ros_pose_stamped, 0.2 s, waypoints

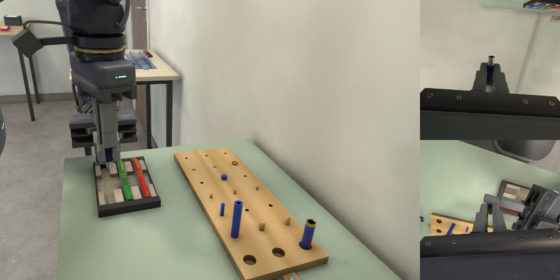R 370 -195 161, 0 0 -100, -36 93 0, 8. L 371 -197 135, -1 -100 0, 100 -1 0, 10. Base. Camera 347 -657 374, 35 83 -43, 93 -36 6
right_pose: {position: {x: 0.3704, y: -0.1952, z: 0.1609}, orientation: {x: 0.181, y: -0.984, z: 0.000, w: 0.000}}
right_gripper: {position: 0.0077}
left_pose: {position: {x: 0.3705, y: -0.1975, z: 0.1354}, orientation: {x: 0.502, y: 0.498, z: -0.502, w: 0.498}}
left_gripper: {position: 0.0101}
base: {forward: 0.0000, left: 0.0000, turn_left: 0.000}

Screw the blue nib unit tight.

right_pose: {position: {x: 0.3703, y: -0.1950, z: 0.1608}, orientation: {x: 0.023, y: -1.000, z: -0.001, w: 0.000}}
right_gripper: {position: 0.0050}
left_pose: {position: {x: 0.3702, y: -0.1972, z: 0.1359}, orientation: {x: 0.502, y: 0.498, z: -0.502, w: 0.499}}
left_gripper: {position: 0.0001}
base: {forward: 0.0000, left: -0.0004, turn_left: 0.000}
